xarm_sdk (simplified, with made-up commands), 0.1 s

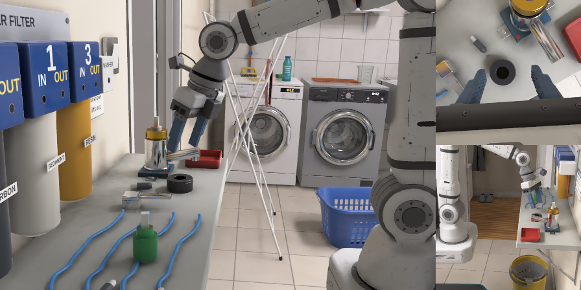R 495 -96 96, 31 -13 -94, -52 -85 -6, 66. Camera 424 739 311, 0 -97 -25, -100 -1 3
arm.set_servo_cartesian([495.3, -95.7, 96.5, -176.7, -19.1, -32.5])
arm.set_gripper_position(512)

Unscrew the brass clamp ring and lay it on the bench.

arm.set_servo_cartesian([505.1, -109.2, 115.5, -176.4, -15.8, -47.6])
